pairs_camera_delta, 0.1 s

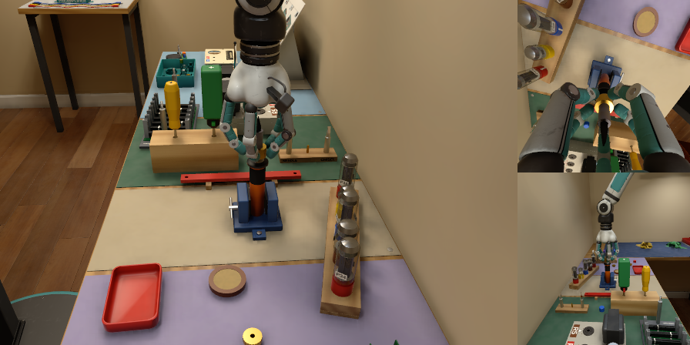R 0 -45 715, -1 84 54, -84 -30 46, 34, tips 0 -25 147, 23 -8 146, 15 20 147, -15 20 147, -23 -7 146. Base. Camera 506, 2 -84 -54

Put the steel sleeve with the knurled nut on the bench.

position x=-1 y=-4 z=-3 rotation rx=+0.0 ry=+21.4 rz=+13.8 grip=-1 thumb thumb_x=+0 thumb_y=+0 thumb_z=+0 index index_x=+0 index_y=+0 index_z=+0 middle middle_x=+0 middle_y=-1 middle_z=-1 ring ring_x=+0 ring_y=+0 ring_z=+0 little little_x=-1 little_y=+0 little_z=+0 | base forward=+0 left=+0 turn_left=+0.0
